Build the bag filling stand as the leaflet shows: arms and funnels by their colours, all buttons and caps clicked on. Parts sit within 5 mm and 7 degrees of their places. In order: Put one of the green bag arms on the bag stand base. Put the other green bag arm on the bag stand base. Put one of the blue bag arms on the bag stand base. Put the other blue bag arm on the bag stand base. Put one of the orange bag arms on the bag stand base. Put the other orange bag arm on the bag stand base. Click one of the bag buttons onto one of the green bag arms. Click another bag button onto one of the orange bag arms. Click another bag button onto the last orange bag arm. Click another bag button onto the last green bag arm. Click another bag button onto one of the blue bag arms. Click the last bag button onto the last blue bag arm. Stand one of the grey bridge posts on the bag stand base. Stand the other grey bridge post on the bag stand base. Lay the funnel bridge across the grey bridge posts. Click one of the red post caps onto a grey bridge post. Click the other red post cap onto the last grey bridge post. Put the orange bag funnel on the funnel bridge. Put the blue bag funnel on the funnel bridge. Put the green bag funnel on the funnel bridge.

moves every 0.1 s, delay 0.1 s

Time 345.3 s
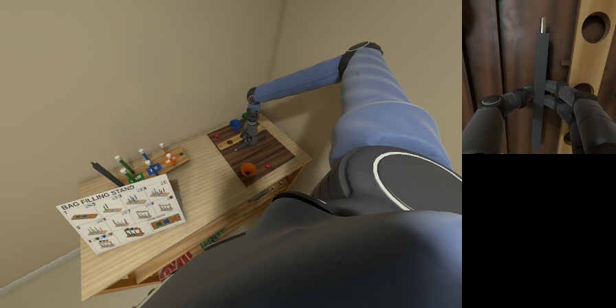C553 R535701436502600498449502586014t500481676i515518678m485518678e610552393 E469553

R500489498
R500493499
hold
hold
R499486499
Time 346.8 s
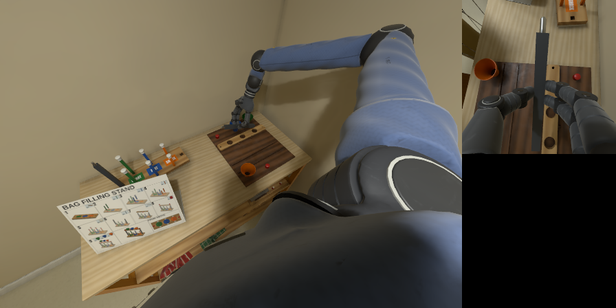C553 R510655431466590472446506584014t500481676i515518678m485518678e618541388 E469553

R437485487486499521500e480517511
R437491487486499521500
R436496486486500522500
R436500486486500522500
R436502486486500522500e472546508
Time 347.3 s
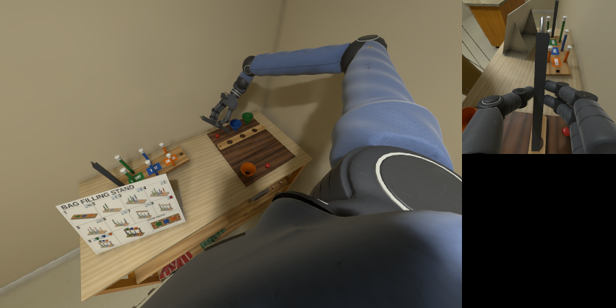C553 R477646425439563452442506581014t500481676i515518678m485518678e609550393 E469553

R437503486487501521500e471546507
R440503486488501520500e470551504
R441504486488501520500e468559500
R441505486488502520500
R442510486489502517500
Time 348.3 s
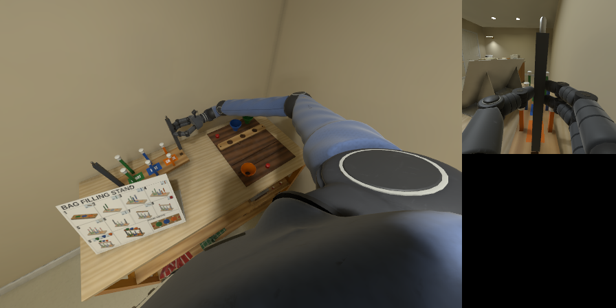C553 R420658414420502440440501580014t500481676i515518678m485518678e573600394 E469553

R500509498
R499504498
R499502498
hold
hold
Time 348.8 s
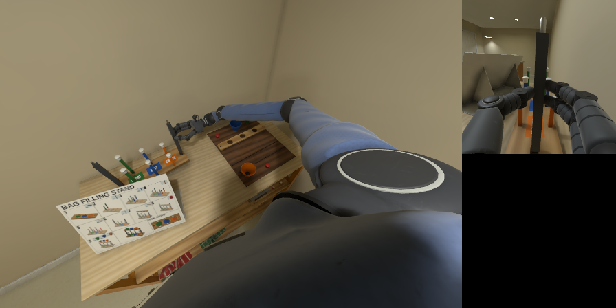C553 R420662414420501441441501580014t500481676i515518678m485518678e572602393 E469553

hold
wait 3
R499499498
R499501498
R500503497
R500504497
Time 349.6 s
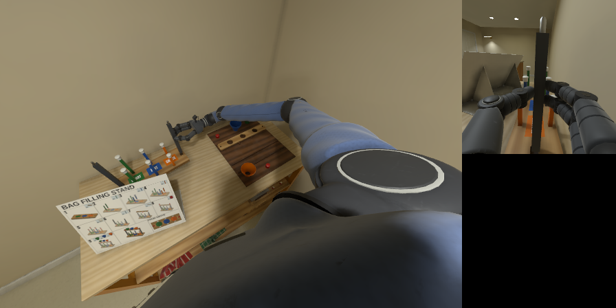C553 R420663414420502441441501580014t500481676i515518678m485518678e572602393 E469553

R500504497
R500504497
R500504498500499500500
R500504498
R499503498
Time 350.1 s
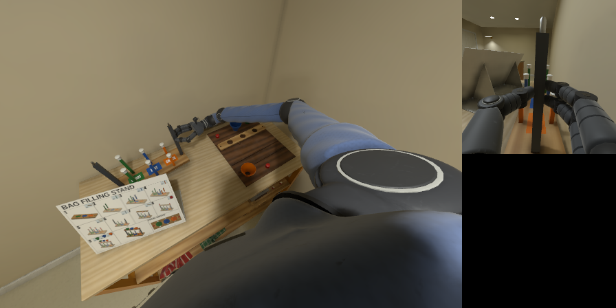C553 R420666413420501440440501580014t500481676i515518678m485518678e570604393 E469553

R499503498
R500503499
R500504499
R500504499
R500503498
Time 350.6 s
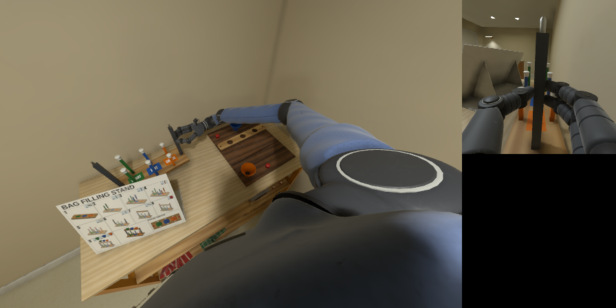C553 R420669413420501440440501580014t500481676i515518678m485518678e569605393 E469553

R500503498
R499503498
R499503498
R500503499
R500503499
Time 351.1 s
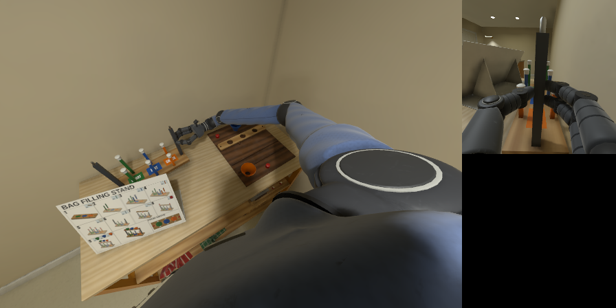C553 R420671413420501440440501580014t500481676i515518678m485518678e568606392 E469553

R500498498
hold
hold
hold
hold
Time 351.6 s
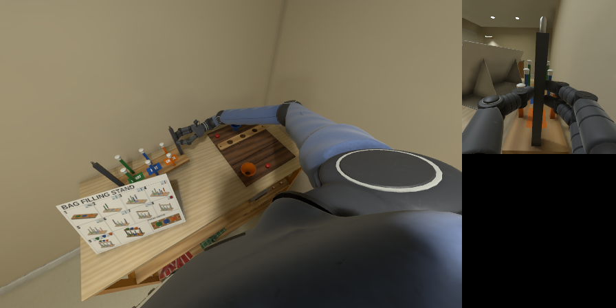C553 R420671413420501440440501580014t500481676i515518678m485518678e568606392 E469553

hold
Rt500515494i500486495m500487495
Rt500504499i500496499m500496499
Rt500499500i500501500m500501500
Rt500498500i500502500m500502500
Rt500497500i500503500m500503500
Ri500503500m500503500
hold
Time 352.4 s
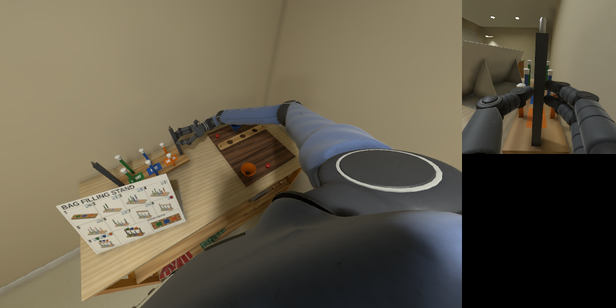C553 R420671413420502440440501580020t500478676i515520678m485520678e568606392 E469553

Rt500499500i500503500m500502500
Rt500499500
Rt500499500
Rt500499500
R499498499t500499500
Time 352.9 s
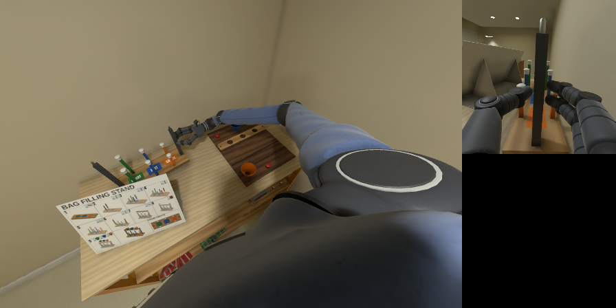C553 R420671413420502440440501580025t500476676i515524679m485523678e568606392 E469553

hold
hold
R500498498
hold
R503498500t500498500i500502500m500502500
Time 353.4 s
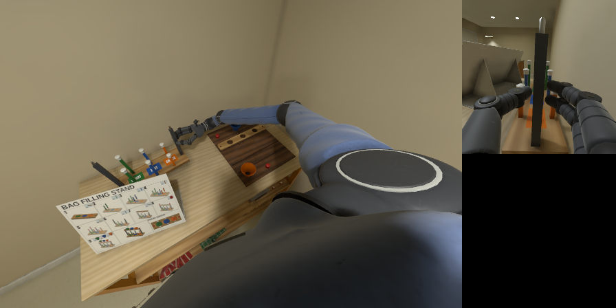C553 R420671413420502440440501580026t500475676i515524679m485523678e568606392 E469553

R512499507
R525498515t500495500i500504499m500505500
R541496522503500496500t500488500i500512499m500512500
R553494524506500491500t500482500i500518500m500518500
R559491525510500486500e532452512
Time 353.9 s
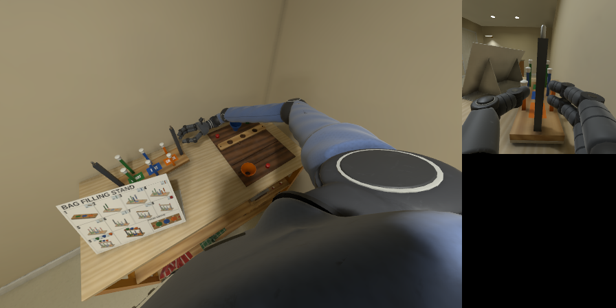C553 R430671419420504440440502580037t500469677i515529678m485529678e574602393 E469553

R561491524513500481500i500508500e531449510
R562492523515500478500e528445509
R562494522516499477500e522443508
R562494523516499477500e518443507
R561495523516499477500e514447505
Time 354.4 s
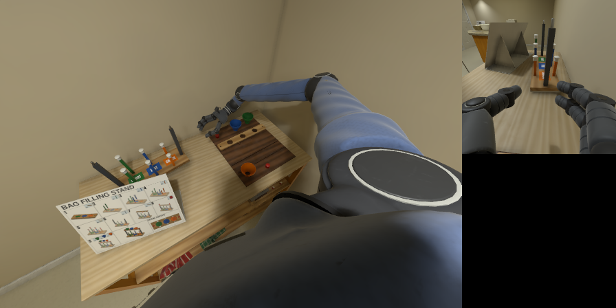C553 R466669434428546448442503582065t500455676i515543678m485543678e595570397 E469553

R561496523516500477500e513453503
R561496523516500476500e510460501
R561498522516500476500e508465500
R560500522516500476500e506471498
R560503523516500477500e504474499
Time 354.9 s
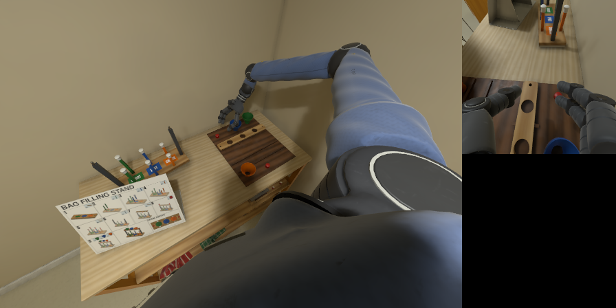C553 R496669446451580465445502583066t500455676i515543678m485543678e603552396 E469553

R560506522516500477500
R558512522516501477500
R557520521516501477500
R552528519514501481500
R542533516510500486500e492507503
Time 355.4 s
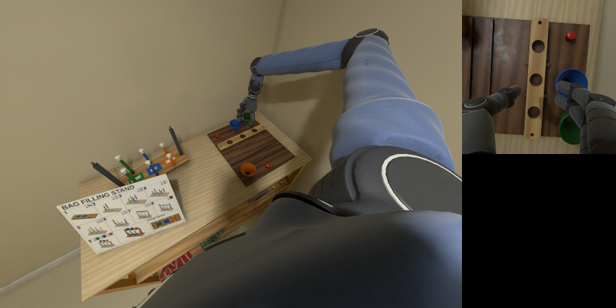C553 R529676459486599491447501585066t500455676i515543678m485543678e608544394 E469553

R528535510506500491500e488510505
R512530505e487514507
R505523501502500498500e490514505
R501513499
R499505498
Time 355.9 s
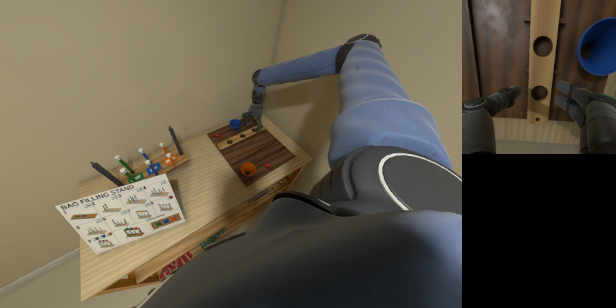C553 R543692464500600499447500585066t500455676i515543678m485543678e605548395 E469553

R499502498
hold
hold
hold
hold
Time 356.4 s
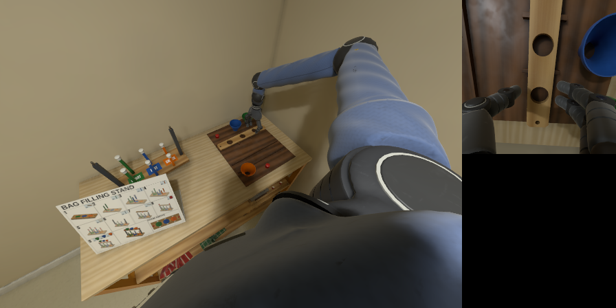C553 R543694464500600500447500585066t500455676i515543678m485543678e605550395 E469553

hold
hold
hold
hold
hold
